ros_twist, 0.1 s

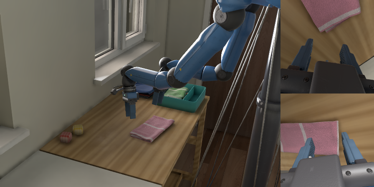R 480 -144 103, 6 24 -97, -5 -97 -24, 60. L 528 94 109, -20 19 -96, -69 67 28, 60. Base. Camera -154 1469 875, 39 -84 -39, -90 -43 4

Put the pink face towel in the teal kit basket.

right_twist: {linear: {x: 0.000, y: 0.005, z: -0.002}, angular: {x: -0.03, y: -0.05, z: 0.17}}
right_gripper: {position: 0.060}
left_twist: {linear: {x: 0.008, y: 0.012, z: 0.014}, angular: {x: 0.03, y: -0.08, z: 0.13}}
left_gripper: {position: 0.060}
cmd_vel: {linear: {x: 0.000, y: 0.000}, angular: {z: 0.00}}
